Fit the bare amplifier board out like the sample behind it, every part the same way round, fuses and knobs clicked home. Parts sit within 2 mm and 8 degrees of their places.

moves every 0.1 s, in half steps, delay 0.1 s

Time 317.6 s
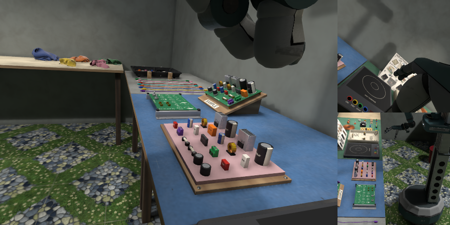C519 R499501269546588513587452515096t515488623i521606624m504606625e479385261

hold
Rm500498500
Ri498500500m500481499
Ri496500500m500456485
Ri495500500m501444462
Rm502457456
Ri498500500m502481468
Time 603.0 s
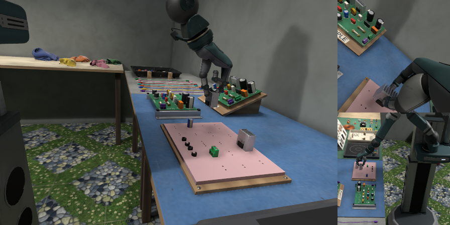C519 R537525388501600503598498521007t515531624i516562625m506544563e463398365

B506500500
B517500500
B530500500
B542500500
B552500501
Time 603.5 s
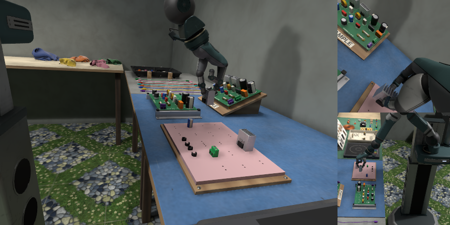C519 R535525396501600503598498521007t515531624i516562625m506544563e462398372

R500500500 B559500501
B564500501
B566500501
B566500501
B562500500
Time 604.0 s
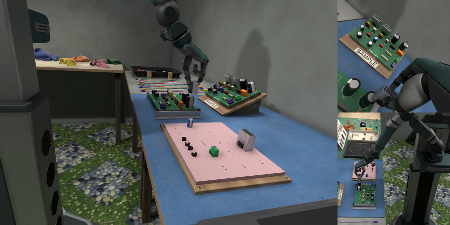C519 R527525428501600503598498521007t515531624i516562625m506544563e454399402

B557500500
B548500500
B538500501
B526500500
B514500500
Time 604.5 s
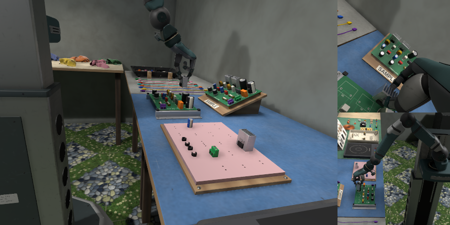C519 R521525453501600503598498521007t515531624i516562625m506544563e448399429

hold
hold
hold
hold
hold
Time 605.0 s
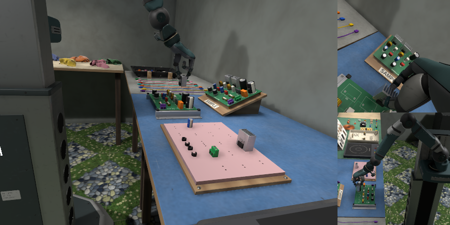C519 R521525455501600503598498521007t515531624i516562625m506544563e447399432

hold
hold
R500506500
R500514500
R502528499499500503500
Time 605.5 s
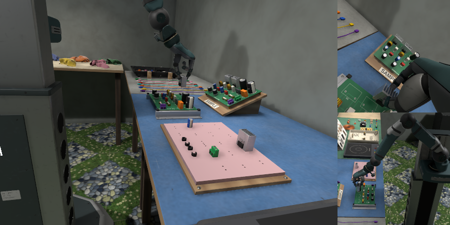C519 R520526455501600503598498521007t515531624i516562625m506544563e447399432

R502538499
R502542499
R500540500
R500530500
R500520500
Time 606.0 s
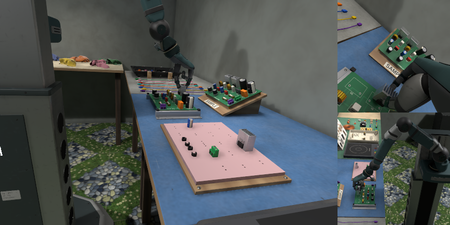C519 R521536455500600502598500521007t515531624i516562625m506544563e453406434

R500512500
hold
hold
hold
R498502501
R498504501498498501500
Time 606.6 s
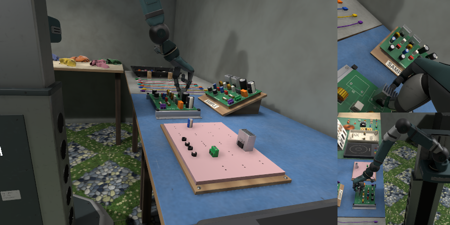C519 R521538455500600502598499521007t515531624i516562625m506544563e454408434

R498506501
hold
R500502500
R500502500
hold
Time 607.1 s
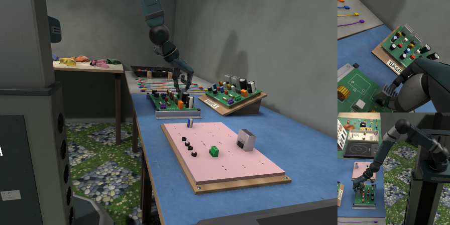C519 R521539455500600502598500522007t515531624i516562625m506544563e454408434

hold
hold
R498502501
R500504500
R500504500
R500504500t501509497i501492498
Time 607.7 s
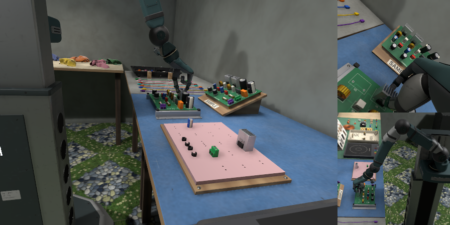C519 R521540455500600502598500522007t515531624i516562625m506544563e454409434

Rt500503499i500497499
Rt500499500i500501500
Rt500497500i500503500
Rt500497500i500503500
hold
Rt500498500m500499503
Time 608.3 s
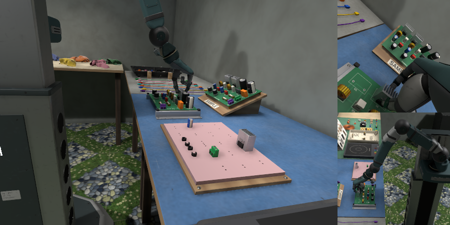C519 R521540455500600502598500522011t515529624i515565625m506544563e455409434

Rm500499506
Ri500501500m500499508
R500492500m500500507
R500484500
R504470501
